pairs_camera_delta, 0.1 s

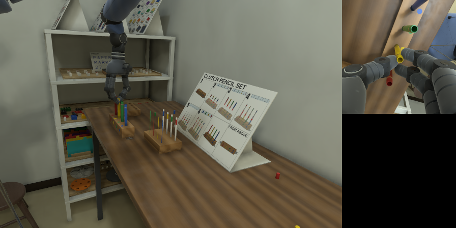R -245 -69 1033, -6 97 22, -65 12 -75, 0, tips 0 -13 176, 15 13 179, -15 3 175. Base. Camera 412, 5 -95 -32

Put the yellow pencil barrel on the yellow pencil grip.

position x=+0 y=+0 z=+0 grip=+2 thumb thumb_x=+0 thumb_y=-3 thumb_z=+0 index index_x=+0 index_y=+3 index_z=+0 middle middle_x=+0 middle_y=+3 middle_z=+0 | base forward=+0 left=+0 turn_left=+0.0
